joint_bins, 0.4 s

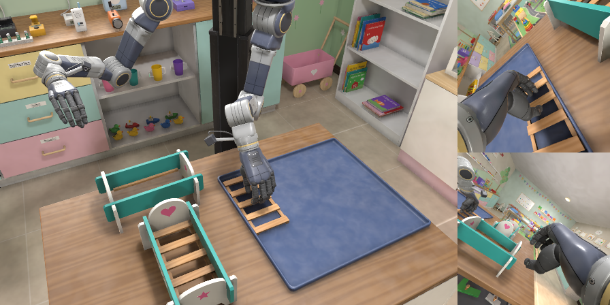R joints 48 41 -35 83 90 -73 -58, 572 -196 998, 37 52 -77, 43 63 64, 34, tips 16 22 125, 21 72 125, 4 71 126, -12 71 122, -27 74 109. L joints -20 20 29 97 -31 -83 32, 509 298 825, 0 0 -100, -68 -73 0, 30, tips 15 -24 124, 21 -69 125, 4 -69 125, -12 -70 122, -27 -72 109. Torso joints 556. Base. Camera 1225 517 1609, -71 -29 -64, -37 93 -1

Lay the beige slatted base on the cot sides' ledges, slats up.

128 128 128 128 128 128 128 91 128 128 128 128 128 128 128 128 128 128 128 128 128 128 128 128 125 129 130 132 132 129 81 128 128 128 128 128 128 128 128 128 128 128 128 128 128 128 128 128 128 128
